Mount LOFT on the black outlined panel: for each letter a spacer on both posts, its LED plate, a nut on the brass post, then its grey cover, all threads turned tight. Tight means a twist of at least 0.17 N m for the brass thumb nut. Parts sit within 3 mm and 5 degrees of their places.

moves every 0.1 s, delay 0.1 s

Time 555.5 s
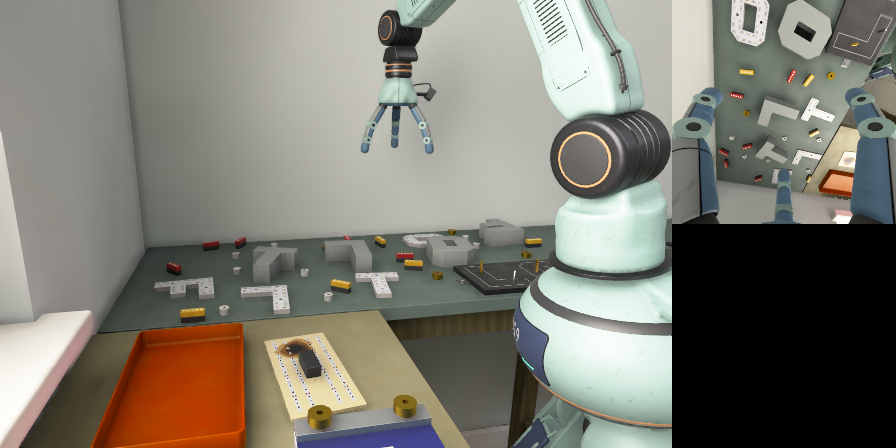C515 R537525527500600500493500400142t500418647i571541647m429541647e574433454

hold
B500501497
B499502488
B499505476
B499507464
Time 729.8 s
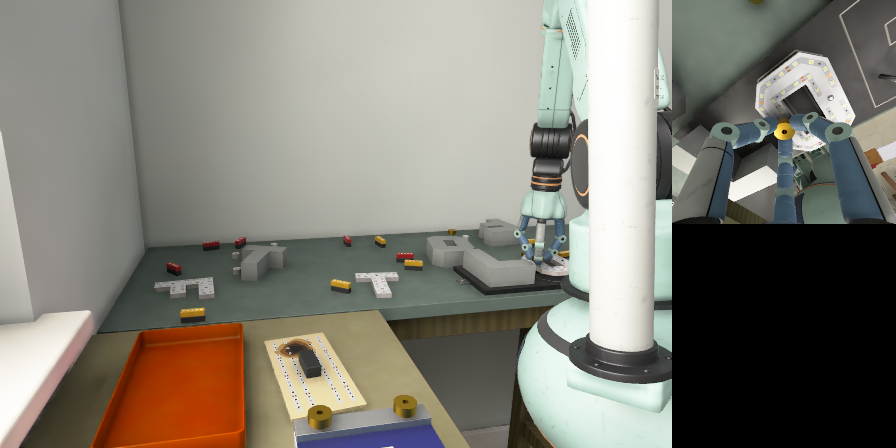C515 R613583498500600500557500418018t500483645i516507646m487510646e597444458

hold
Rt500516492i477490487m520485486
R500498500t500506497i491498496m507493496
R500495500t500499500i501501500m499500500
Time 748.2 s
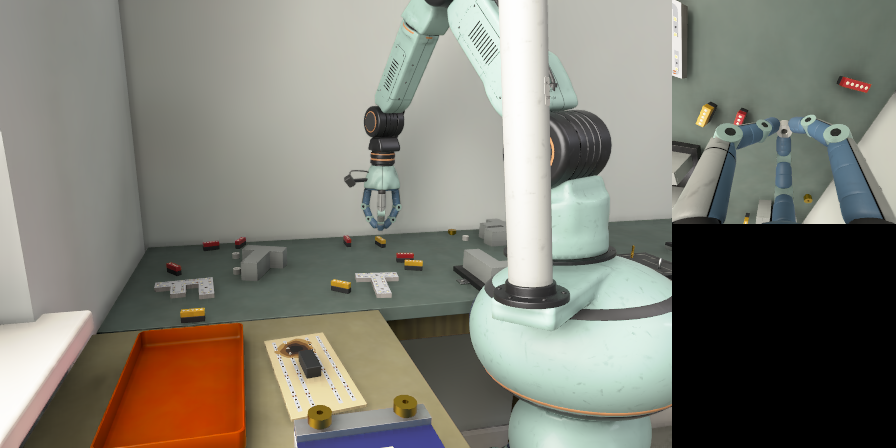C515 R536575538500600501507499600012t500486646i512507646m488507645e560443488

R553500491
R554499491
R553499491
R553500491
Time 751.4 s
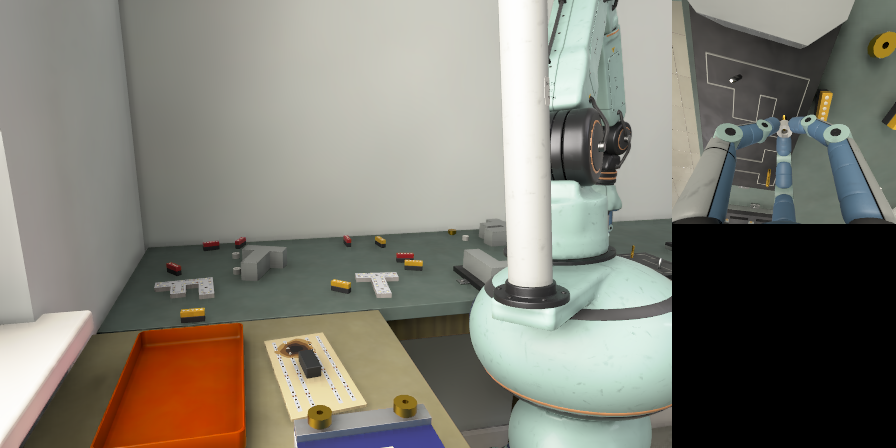C515 R652584516500600500508500600012t500487645i512507646m488507646e618445490

R500514500
R500508500
R500504500
R500501500
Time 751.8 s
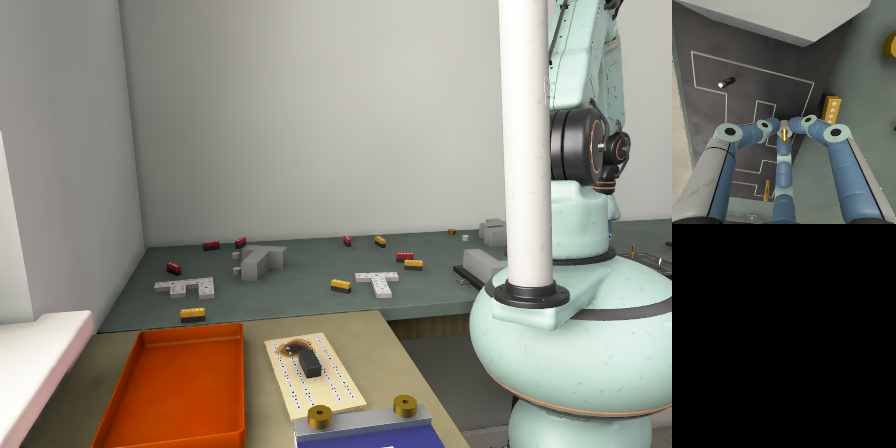C515 R652588516500600500508500600012t500487645i512508646m488507646e620448493

hold
hold
R500499500t500506497i491494495m509496495
R500498500t500502499i497498499m503499499
R500496500t500499500i501501500m499501500
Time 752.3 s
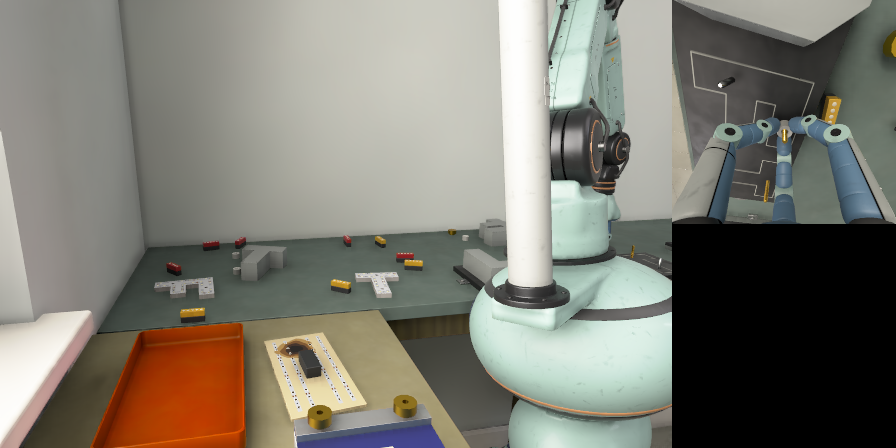C515 R652588517500600500508500600013t500486645i513508646m488508646e619448493

R499492500500499500500t500497500i502502500m497502500
R497484500t500496500i503502500m497502500
R492476501500497500500
R478474504500493500500i502501500m498501500
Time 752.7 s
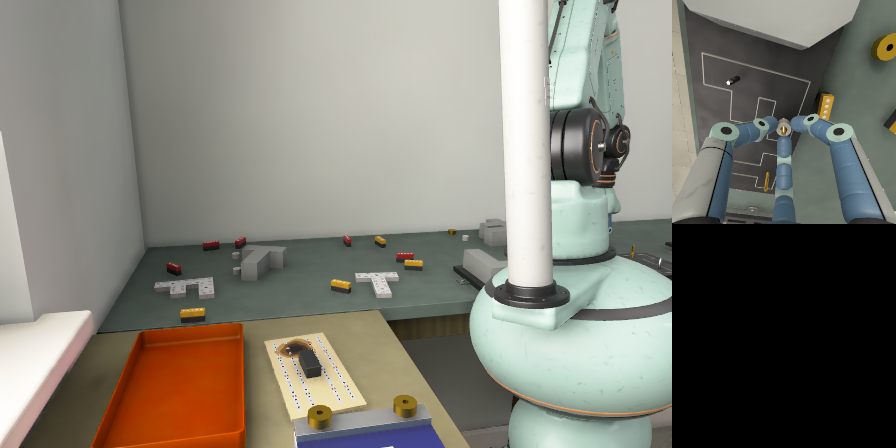C515 R651581517500600500505500600020t500482645i516510646m484510646e615443489

R463476506500488500500t500498500i502501500m498501500
R452483507500485500500t500498501m498501500
R448490507500484500500t500498501
R447496507500483501500i501500501
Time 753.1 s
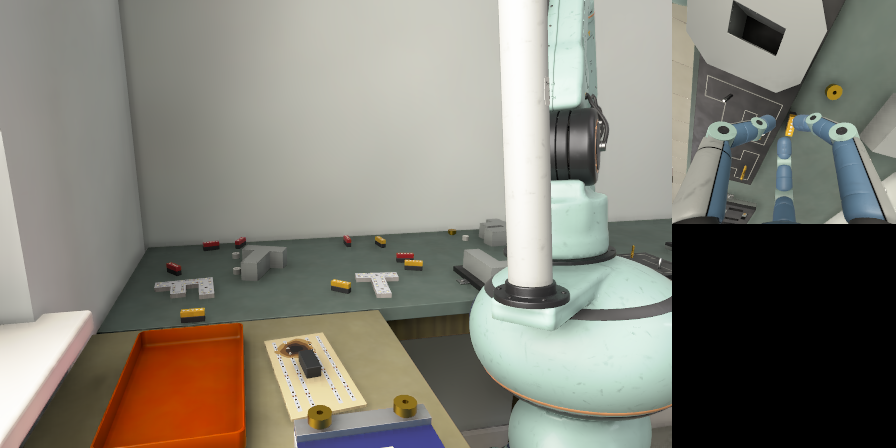C515 R632574520501600500485500599025t500480646i517511646m483511646e601437484

R446499507500482501500
R445500506500482501500t500499500i501500500
R444500505500483501500
R446500504500483501500
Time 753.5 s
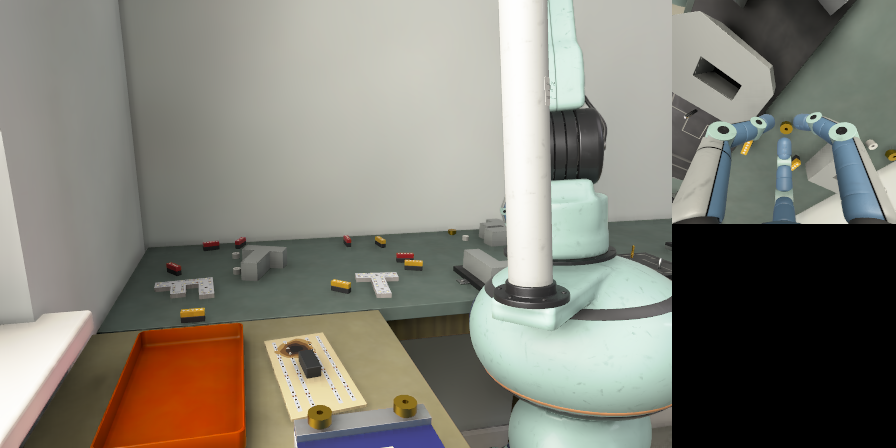C515 R608573523501600501459500591026t500479646i518511646m482511646e589435482

R446500503500483501500
R445500503500483501500
R444500502500482501500
R445501501500482501500
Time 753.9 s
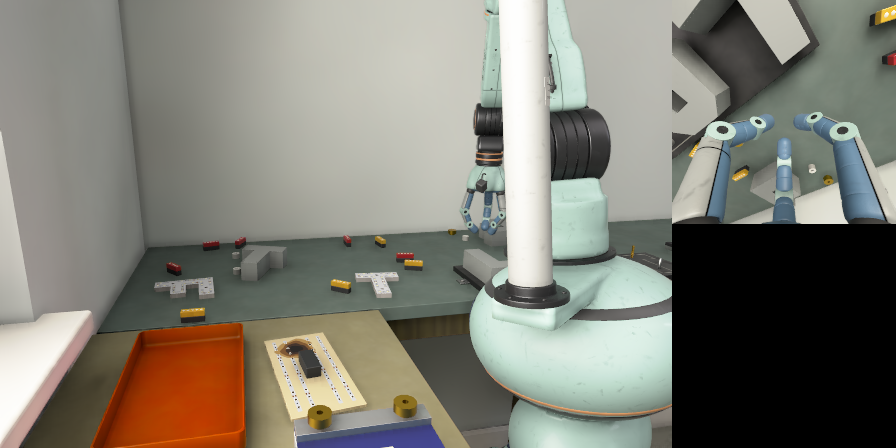C515 R584573524501600501437500578026t500479646i518511646m482511646e579435481

R444501501500483501500
R444500500499483501500
R445500499499482501500
R445501498500483501500
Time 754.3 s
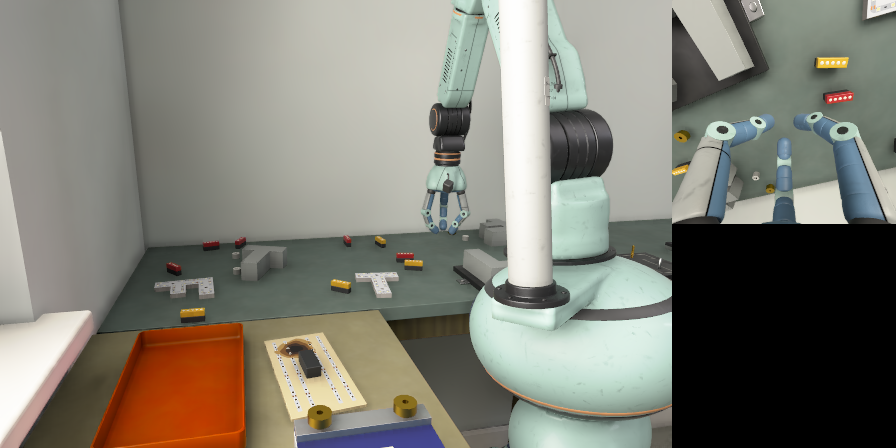C515 R560573524501600500419501558026t500479646i518511646m482511646e570436480

R444501497500483501500
R445500496500482501500
R446500496500483501500
R445501495500483501500
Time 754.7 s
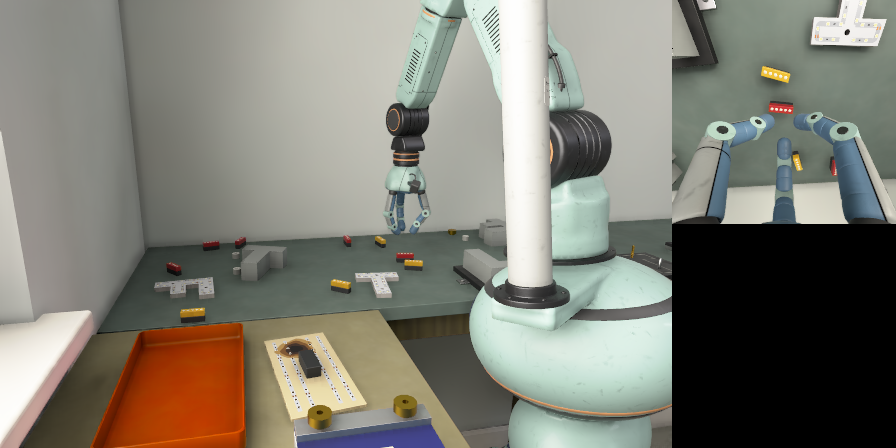C515 R537573522501600501407501536026t500479646i518511646m482511646e560438479

R444501494500482501500
R445500492499483501500
R445500491500483501500
R446500491500483501500
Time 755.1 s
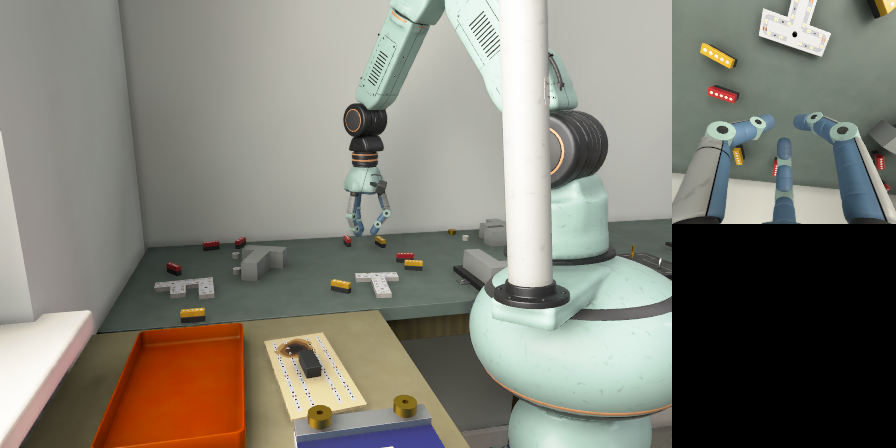C515 R512573519501600501400501510026t500479646i518511646m482511646e550443479

R448501490500483500500
R447501489500482500500
R447500488500483501500
R448500487499483501500
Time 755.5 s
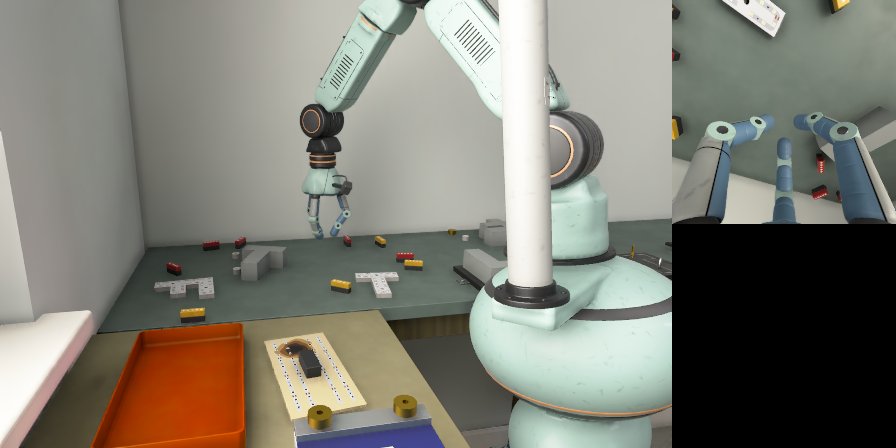C515 R489574515501600501401501484026t500479646i518511646m482511646e538449478

R448500487499483501500
R447500486500483501500
R447500484500483501500
R449500483500483501500
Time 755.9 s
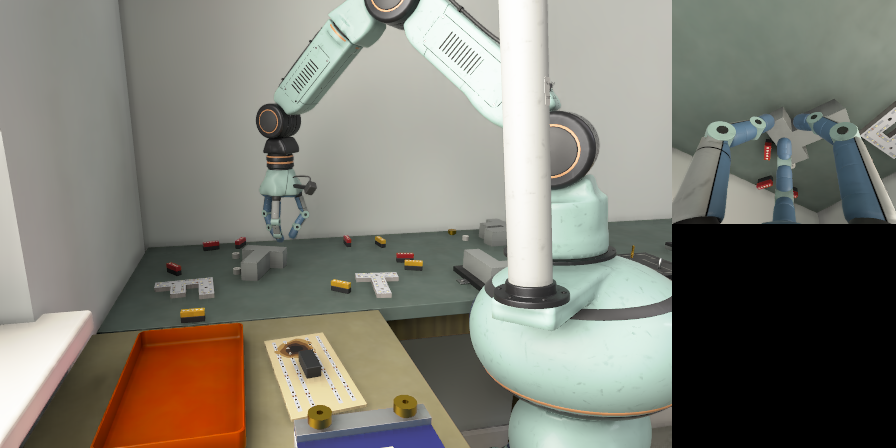C515 R463574508501600500410501456026t500479646i518511646m482511646e527458476

R448501483500482501500
R450506483500483500500
R455513484500485500500
R471522489500491501500
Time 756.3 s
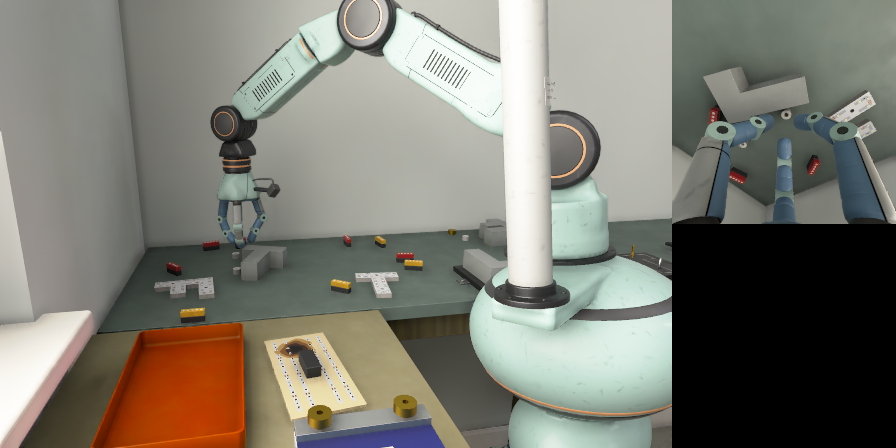C515 R444576502501600501422501437026t500479646i518511646m482511646e514471473

R489529496500496501500
R498525500
R500516500
R501507500
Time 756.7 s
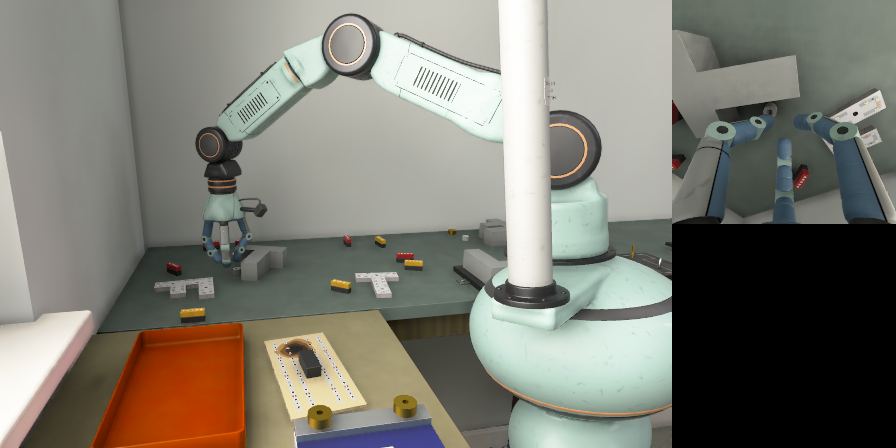C515 R441586500501600501424501435026t500479646i518511646m482511646e511478473

hold
hold
hold
R500504500
R500507500
